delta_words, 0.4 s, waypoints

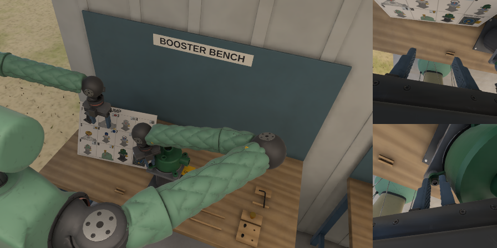R -125 1055 816, 9 99 5, 93 -10 36, 18. L -354 935 947, 0 100 0, 94 0 -35, 68. Base. Camera 1997, 3 70 71, 100 -4 0

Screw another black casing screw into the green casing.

R right 1 tipnear 1 ccw 8 tipright 1 close 18 L right 0 tipaway 0 B500500500
